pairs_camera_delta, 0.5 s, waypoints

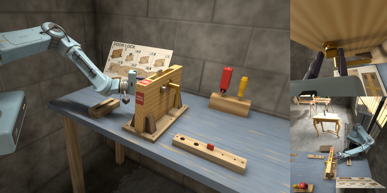R 12 -34 868, 100 7 -3, -5 90 43, 40. Base. Camera 486, 5 -91 -42

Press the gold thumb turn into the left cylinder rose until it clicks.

position x=+0 y=-2 z=-1 rotation rx=-0.1 ry=+0.0 rz=+0.0 grip=-40 | base forward=+0 left=+0 turn_left=+0.0
